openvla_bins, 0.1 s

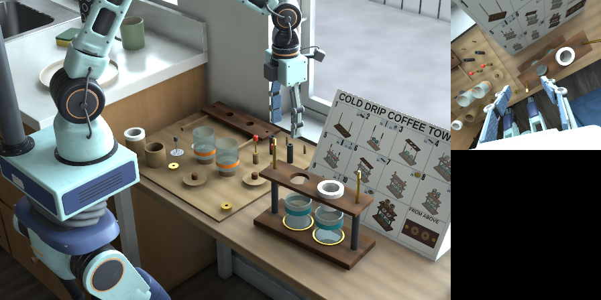R 147 -67 1733, 5 85 53, 47 44 -76, 77. Base. Camera 1881, -4 -85 -53

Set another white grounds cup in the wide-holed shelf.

115 122 140 128 127 127 143 128 128 128
